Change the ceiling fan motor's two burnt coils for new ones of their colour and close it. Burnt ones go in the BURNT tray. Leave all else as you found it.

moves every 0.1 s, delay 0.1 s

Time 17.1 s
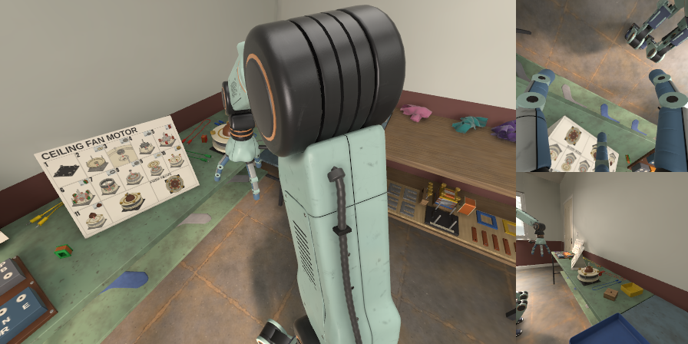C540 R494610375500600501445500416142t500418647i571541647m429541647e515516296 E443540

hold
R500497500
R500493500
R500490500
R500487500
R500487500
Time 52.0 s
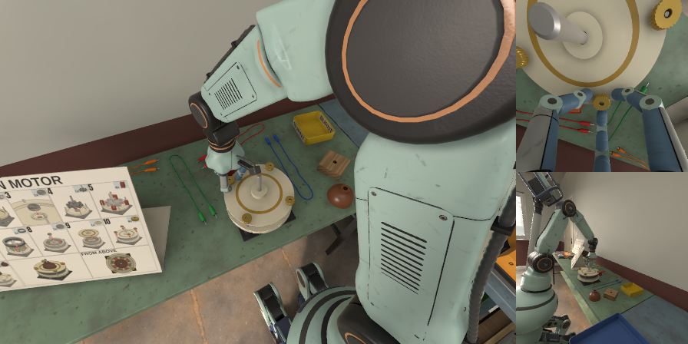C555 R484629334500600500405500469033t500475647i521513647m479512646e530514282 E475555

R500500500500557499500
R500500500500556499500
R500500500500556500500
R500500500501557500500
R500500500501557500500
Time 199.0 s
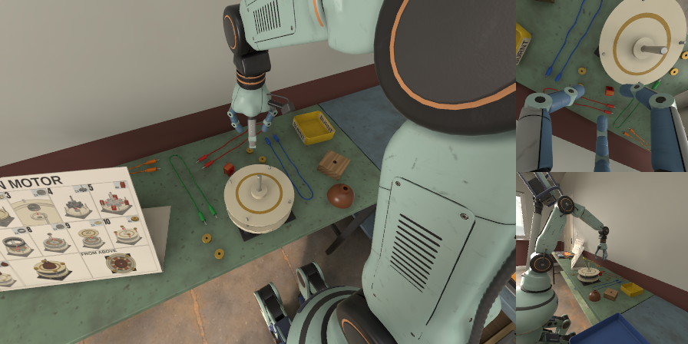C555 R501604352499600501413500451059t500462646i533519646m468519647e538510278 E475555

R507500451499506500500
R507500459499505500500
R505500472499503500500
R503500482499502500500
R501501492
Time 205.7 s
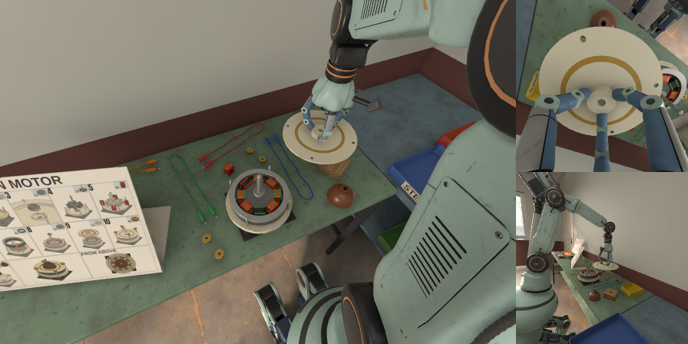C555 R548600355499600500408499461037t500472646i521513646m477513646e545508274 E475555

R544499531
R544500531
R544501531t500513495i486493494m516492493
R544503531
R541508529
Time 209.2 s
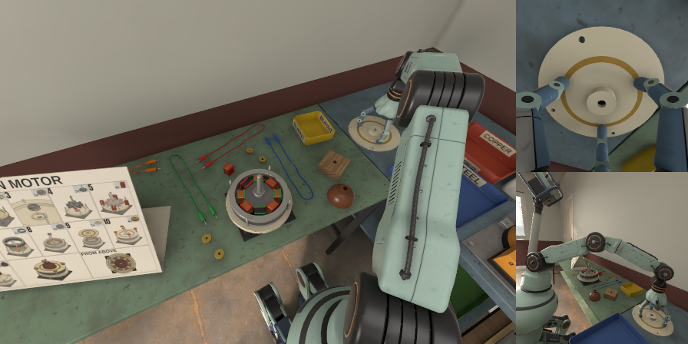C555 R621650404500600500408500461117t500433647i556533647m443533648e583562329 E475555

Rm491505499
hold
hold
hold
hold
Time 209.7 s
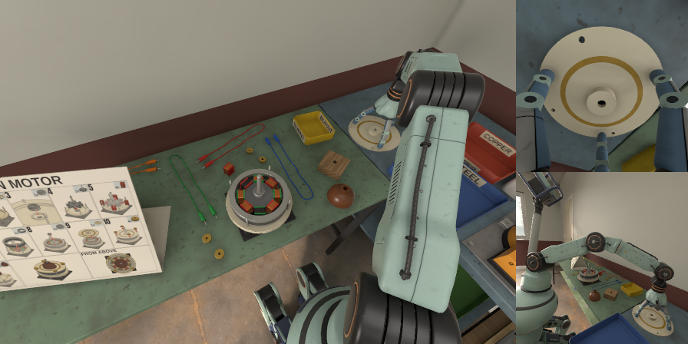C555 R621650404500600500408500461142t500418646i571541647m429541647e583562329 E475555

hold
R500499500
R500497500
R498492499
R496486497
R489482492
R481480486
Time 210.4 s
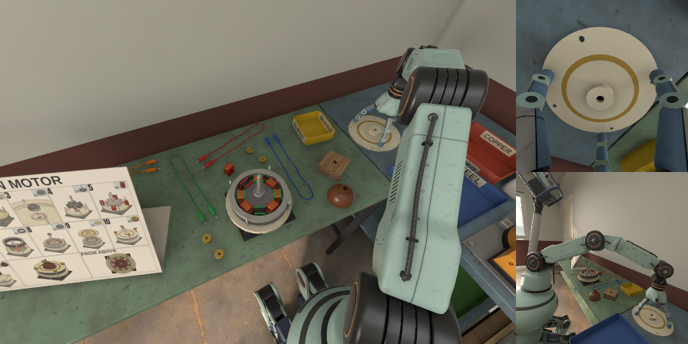C555 R620647403500600501408500461142t500418646i571541647m429541647e582560328 E475555

R472480479
R463481472
R459484469
R458485469
R457485468
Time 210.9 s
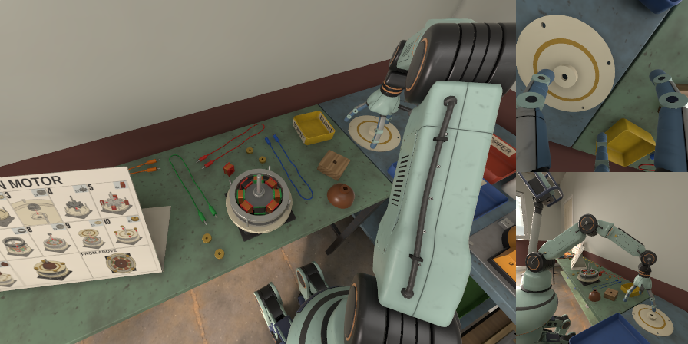C555 R603637391500600501408500461142t500418646i571541647m429541647e570538318 E475555

R457484468
R457484468
R458485468
R457485468
R458485469
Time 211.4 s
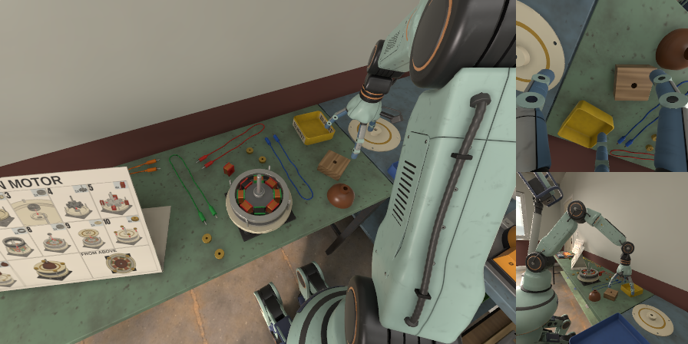C555 R579628374500600501408501461142t500418646i571541647m429541647e556521302 E475555

R458485468
R458485468
R458485470
R457484469
R457484468
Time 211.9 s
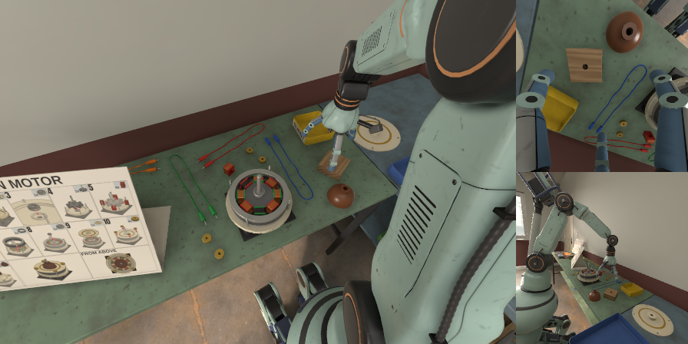C555 R556620357500600501408501461142t500418646i571541647m429541647e547511283 E475555

R457485469
R457485469
R457485469
R457484469
R458485470
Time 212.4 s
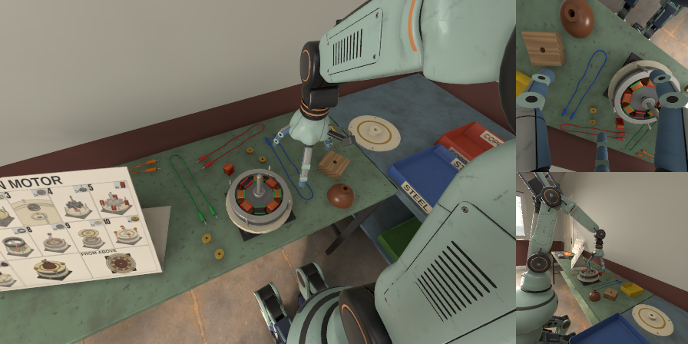C555 R531612340500600501408500461142t500418646i571541647m429541647e545506265 E475555

R460486472
R464487474
R472490480
R481493488499500500500
R489496494
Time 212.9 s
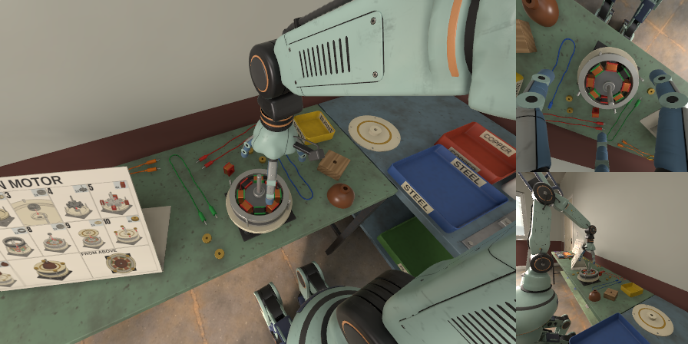C555 R511605325500600501408500461142t500418646i571541647m429541647e550505256 E475555

R495499498
hold
hold
hold
Rt500499499i502500499m498501499
Rt500491495i508504495m492505495
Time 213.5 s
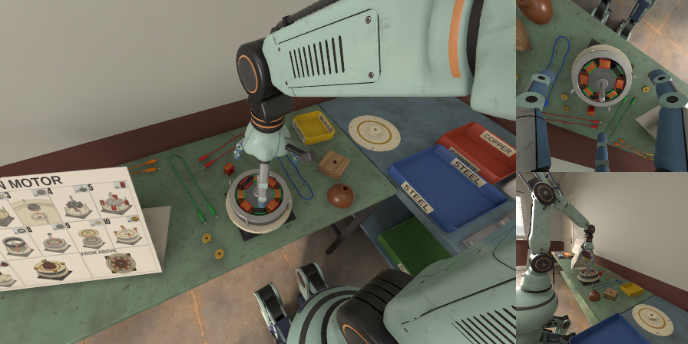C555 R508604324500600500408500461142t500418646i571541647m429541647e550505256 E475555

Rt500482488i517509489m483510489
Rt500477484i521512485m479512485
Rt500481485i518511486m482510486
hold
Ri505503495m495503495
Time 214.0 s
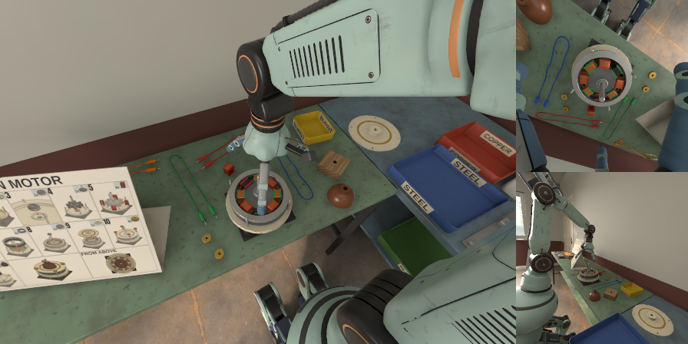C555 R508604324500600500408500461142t500393629i593554632m407553632e550505256 E475555

hold
hold
R499503501t500505504i495497503m505497503
R497507502
R494513503t500505504i495497503m505497503
R493518505t500506505i495497503m505497503
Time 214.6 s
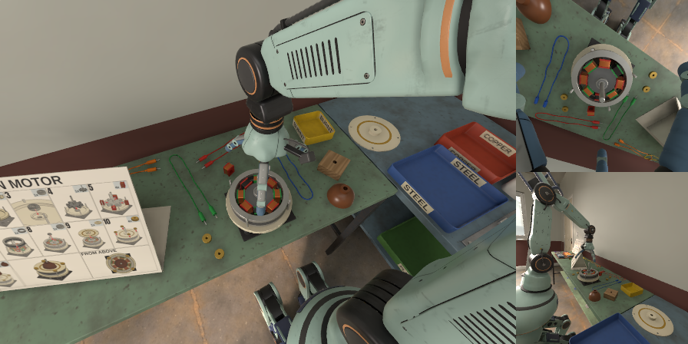C555 R508605324500600500408500461142t500394630i591553632m409552632e549505257 E475555

R493524505
R494528503t500501500
R497530502t500504503i493496505m507496505
R499529501t500502501i497498502m503498502
R500526500t500506504i492495505m508495505
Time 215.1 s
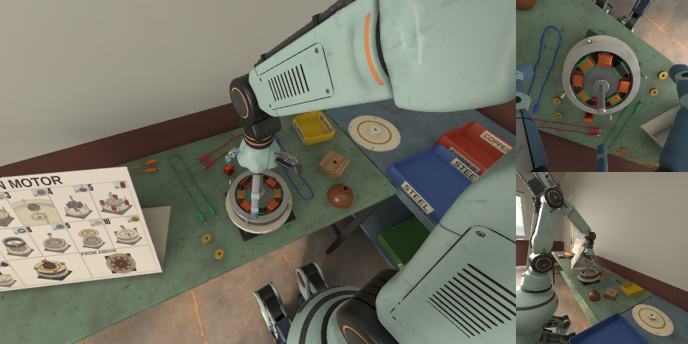C555 R504619326500600500408500461142t500399633i585549635m414549635e544506266 E475555

R500523499t500500501i503501498m497502498
R500519499t500499500
R500516500i505503497
R500514500
R500511500
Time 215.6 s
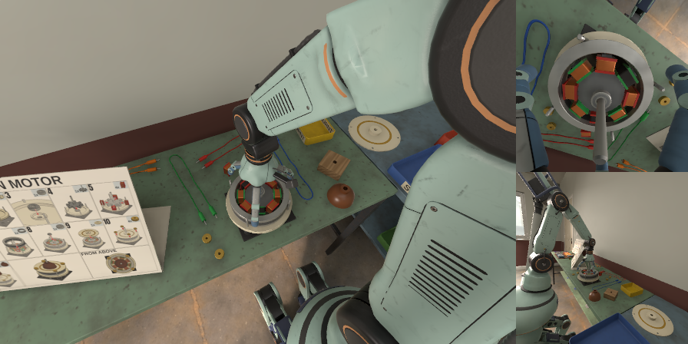C555 R504631326500600500408500461142t500401636i585549636m415549636e539509273 E475555

R500508500
R500505500
hold
hold
hold
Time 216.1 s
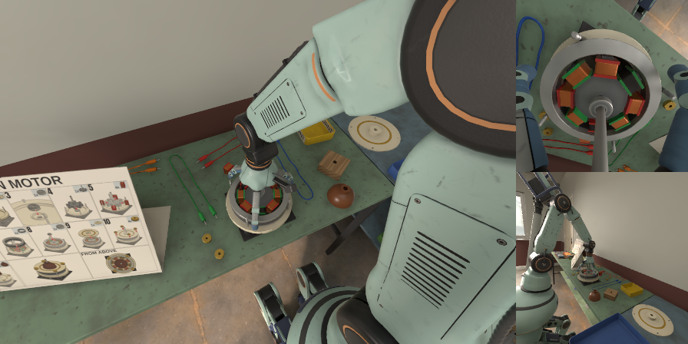C555 R504635326500600500408500461142t500401636i586549635m414550635e538509276 E475555

Rt500505504i496498504m504498504
hold
Rt500505504i495497504m505497504
Rt500505503i494497504m506496504
Rt500505503i494497504m506496504
Rt500500499
